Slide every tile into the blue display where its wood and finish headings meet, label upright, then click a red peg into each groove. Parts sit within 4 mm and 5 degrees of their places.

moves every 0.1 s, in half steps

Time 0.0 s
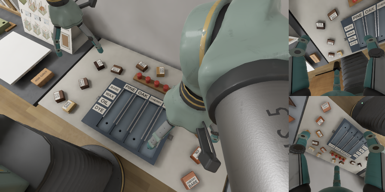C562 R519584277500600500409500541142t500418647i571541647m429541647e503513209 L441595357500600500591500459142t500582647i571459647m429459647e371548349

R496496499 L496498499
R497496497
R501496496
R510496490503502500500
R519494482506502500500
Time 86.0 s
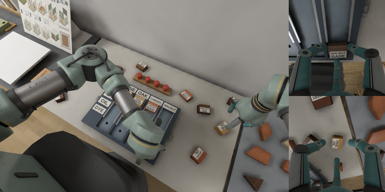C562 R588642298500600500512500401067t500459647i536521646m464521647e569574230 L499654272500600499600500499051t500540647i531482646m478488645e456590328

L497498503500500500500t500505499i507497500m489494501
L500498506500508500500m488493501
L503496511501514499500t500504499m490494501
L509496520t500499500i503498500m494496501
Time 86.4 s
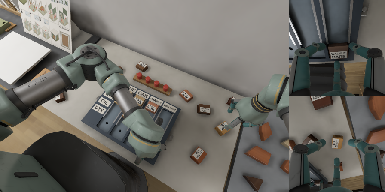C562 R588642298500600500512500401067t500459647i536521646m464521647e569574230 L500654273500600499600500496066t500544646i536479646m467482646e456589328

L515496531i501499501
L524498545500498500500i499500500
L532498557500492500500i499501500m499499500e488502510
L537496565500488500500t500499500
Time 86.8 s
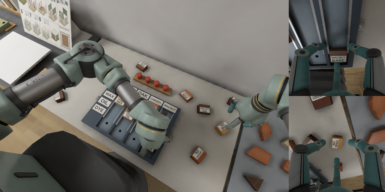C562 R588642298500600500512500401067t500459647i536521646m464521647e569574230 L505654282500600500600500496068t500542646i536479646m464480646e455588330

L540496571500488500500
L542496575
L541498577501496499500
L541498577
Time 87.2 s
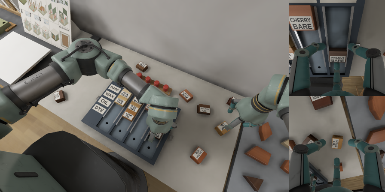C562 R588642298500600500512500401067t500459647i536521646m464521647e569574230 L512654295500600500600500500067t500542646i536479646m464479646e453586331

L541498577
L539496575
L538496571
L532498563
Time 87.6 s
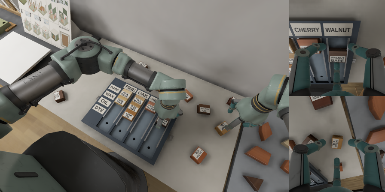C562 R588642298500600500512500401067t500459647i536521646m464521647e569574230 L520654308500600500600500501066t500542646i535480646m464479646e454585331

L526498549
L515498533
L508496518
L503496508
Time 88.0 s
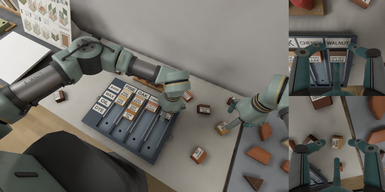C562 R588642298500600500512500401067t500459647i536521646m464521647e569574230 L523654314500600500600500501067t500542646i536480646m464479646e455584330

hold
L497498500
hold
hold
R482498513 L494474503
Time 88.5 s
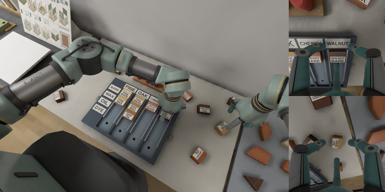C562 R588642298500600500512500401067t500459647i536521646m464521647e569574230 L523654314500600500600500501068t500542646i536480646m463478646e455584330

R464498529e488512533 L488452510m502501500
R439500553500498500500 L466430531500498500500
R422502569 L439432553499496501500m501501500
R408504584 L416448578500494500500
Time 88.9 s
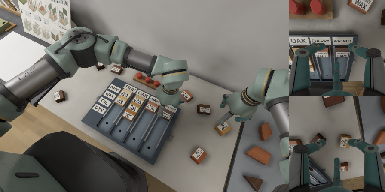C562 R580643306499600500513500401067t500459647i536521646m464521647e566576237 L519645318500600501600500502067t500542646i536480646m465479646e450578334

R402504589501498499500 L400472592m499500500
R398506591 L391490598500494500500e394498560
R398506591 L390496600499494501500e393504553
R402510587500498500500 L391498601499494501500
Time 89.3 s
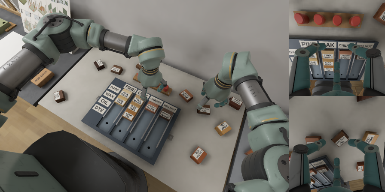C562 R563644322500600500514500401067t500459647i536521646m464521647e557577251 L501642336500600500600499505067t500542646i536480646m464479646e431575345

R411512581 L391498601500494500500
R430518563 L391498601500494500500
R448522544 L391498601500494500500
R471520522 L393496600500494500500
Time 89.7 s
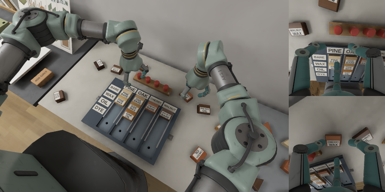C562 R549647335500600500515500401067t500459647i536521646m464521647e546580264 L482642354501600500600499509067t500542646i536480646m464479646e412574351

R488512507 L396498600501494501500
L397504595501494501500
L407516588
L427530566500496500500
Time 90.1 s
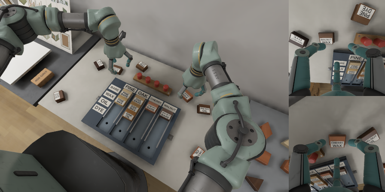C562 R548649336500600500515500401067t500459647i536521646m464521647e545581266 L464643371500600500599500512067t500542646i536480646m464479646e396574353

L452540543
L477534519
L492518506
R500498494
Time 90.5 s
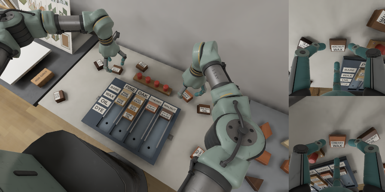C562 R548649336500600500515500401067t500459647i536521646m464521647e545581266 L458649377501600500599499513067t500542646i536479646m464479646e392577353

L501498496
hold
hold
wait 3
R501498493 L503496494
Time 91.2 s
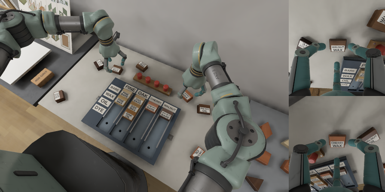C562 R548649336500600500515500401067t500459647i536521646m464521647e545581266 L458650377501600500599499513067t500542646i536479646m464479646e392578353

hold
L504494496
hold
L501496496
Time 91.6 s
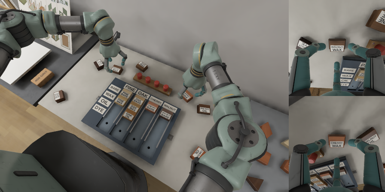C562 R548650336500600500515500401067t500459647i536521646m464521647e545581265 L459649377501600500599499513067t500542646i536479646m464479646e393577353

hold
hold
R498510496
R498526496500502500500
R498540496
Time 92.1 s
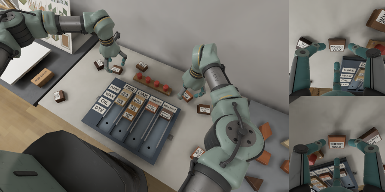C562 R548652336500600500514500401067t500459647i536521646m464521647e545582265 L459649377501600500599499513067t500542646i536479646m464479646e393577353

R500540494
R500530494
R500518494
R498508496 L500496497
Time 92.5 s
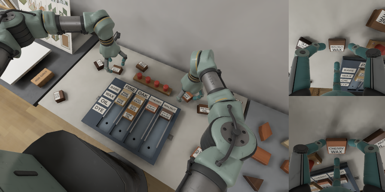C562 R548658336500600500514500401067t500459647i536521646m464521647e544586266 L459649377501600500599499513067t500542646i536479646m464479646e393577353

hold
hold
hold
Rt500507500i494497500m506497500
Rt500512500i490494500m511494500
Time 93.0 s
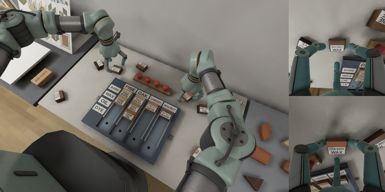C562 R548658336500600500514500401061t500462647i534520647m466519647e544586266 L459649377501600500599499513067t500542646i536479646m464479646e393577353

Rt500512500i490494500
Rt500502500i501500500m511494500
Rt500503499i498497499m502499499
Rt500507498i492493497m504497498
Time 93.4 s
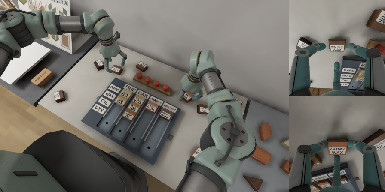C562 R548658336500600500514500401050t500466647i532520647m477514647e544586266 L459649377501600500599499513067t500542646i536479646m464479646e393577353

Rt500511497i486490496m508495496
Rt500513496i484489494m510494495
R497488494i485488495
R494466492i486487495m507497497
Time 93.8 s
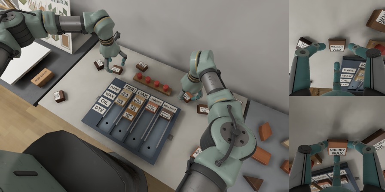C562 R548658336500600500514500401045t500467647i529521647m480511644e544586266 L459649377501600500599499513067t500542646i536479646m464479646e393577353

R487444485501498499500m506497498
R472432471501496499500
R455438455499492499500
R440456441499488499500i488486495e534480466
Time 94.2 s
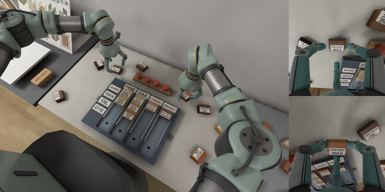C562 R542647331501600500517500401045t500467647i529520647m479512644e549580262 L459649377501600500599499513067t500542646i536479646m464479646e393577353

R429474433499486499500
R418490426499484499500
R411494419497484500500
R404496413496482499500
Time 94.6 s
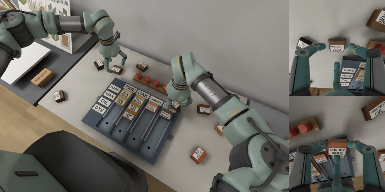C562 R528645318502600500526499404045t500467647i530520647m480512644e555578255 L459649377501600500599499513067t500542646i536479646m464479646e393578353

R396498406496480499500
R389498402497480497500
R388498398497480497500i488485495m506498498
R386498396496480499500e486514515
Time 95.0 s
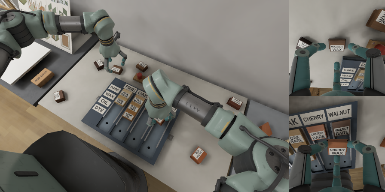C562 R511645304504600499536497407045t500467647i530520647m480512644e556578253 L459649377501600500599499513067t500542646i536479646m464479646e393578353

R386498396496478499500e478518526 Le508504500
R388500400496478499500
R398510410496482499500
R421514429497488500500
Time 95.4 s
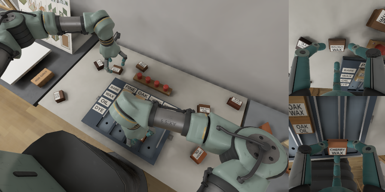C562 R490646285506600497549495413045t500467647i530519647m480512644e551581259 L459649377501600500599499513067t500542646i536479646m464479646e393578353

R445518451
R472518471
hold
hold
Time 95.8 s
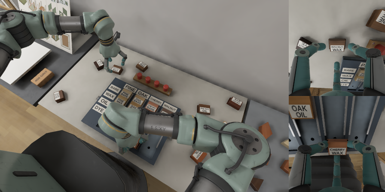C562 R485649280506600497550494414045t500467647i530519647m480512644e548584262 L459649377501600500599499513067t500542646i536479646m464479646e393578353

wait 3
R500498497
R501498499
hold
hold
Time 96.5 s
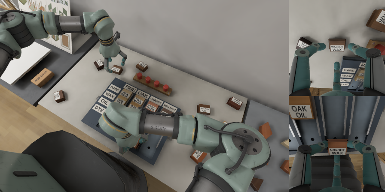C562 R485649280506600497550494414045t500467647i530519647m480512644e548585262 L459649377501600500599499513067t500542646i536479646m464479646e393578353

R500498497i488484495m505498499
hold
hold
R497508500500498500500 L501514496
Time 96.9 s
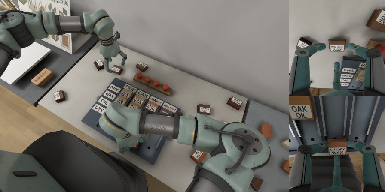C562 R485649280506600497550494414045t500467647i531519647m481512645e548585262 L459649377501600500599499513067t500542646i536479646m464479646e393578353

R496516502499496499500 L500530494500500503500
R496520502 L500542494
R497516500500498500500 L501540496
R497510500i486486494m503498498 L500528497
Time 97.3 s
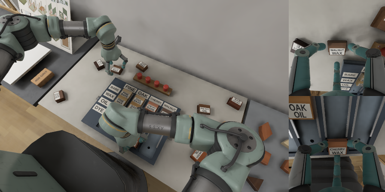C562 R484653281506600496552493415045t500467647i531519647m481512645e547586263 L459656377499600500599501513067t500542646i536479646m464479646e394581353

R496504499 L500516497
R494500500 L500504497
R492500500500500503500
R496502499503500506500
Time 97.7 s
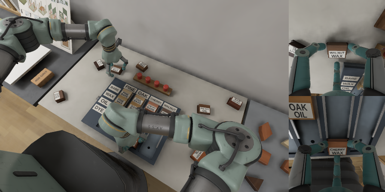C562 R483653281506600496552494415045t500467647i531520647m480512644e546587263 L459658377499600500599501513067t500542646i536479646m464479646e394583353

R499504499506500511500t500513496m503498499
R500504497506500511500
R499504499506500508500
R499502499
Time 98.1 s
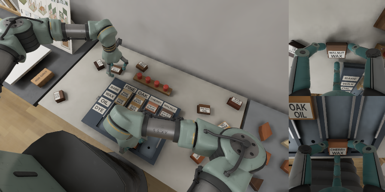C562 R484654281500600499551499414045t500468646i531520647m480513645e549590260 L459658377499600500599501513067t500542646i536479646m464479646e394583353

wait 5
L499498499
hold
hold
Rt500506498i493492498m501499499 Lt500492500i493504500m507504500
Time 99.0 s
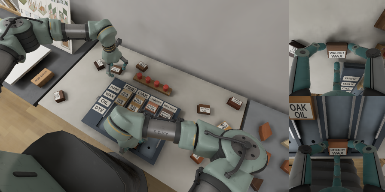C562 R484654281500600500551500414045t500468646i531520647m480513645e549590260 L459658377499600500599501513067t500542646i536479646m464479646e394583353

R496498499t500499500i499500500m501500500 Lt500488500i490506500m510506500
Rt500498500i501501500m499501500 Lt500488500i490506500m510506500
R499498499t500497500i502501500m498501500 Lt500501500i501500500m510506500
Rt500496500i503501500m496502500 Lt500498499i499502499m505503500
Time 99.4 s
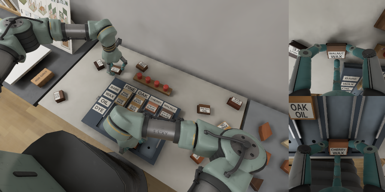C562 R483654281500600500551500414049t500467646i532523647m479514645e549590260 L459658377499600500599501513052t500534647i531481647m473485647e394583353

R501498499t500492500i507502500m488506501 Lt500493498i493506497m504502498
R506498503500510500500i508501500m488506501 Lt500488497i487509496m507504496
R512498508500518500500i509500500m489505501 Lt500486496i484511495m509505495
R519498518500518500500
